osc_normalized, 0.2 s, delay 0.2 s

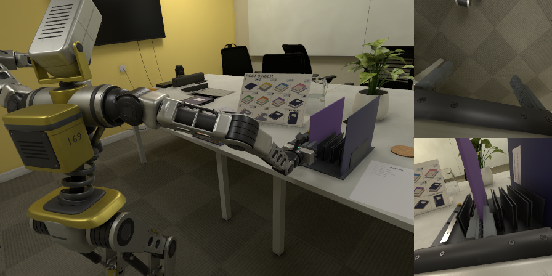R 428 -717 93, 86 -50 -1, -50 -86 0, 4. L 364 301 275, 0 0 -100, 0 100 0, 110. Base. Camera -517 -634 548, 86 32 -40, 31 -95 -10

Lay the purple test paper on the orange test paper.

[-0.002, 0.002, 0.053, 0.000, 0.000, 0.000, 1.00, 0.000, 0.000, 0.000, 0.000, 0.000, 0.000, -1.00, 0.000, 0.000, 0.000]
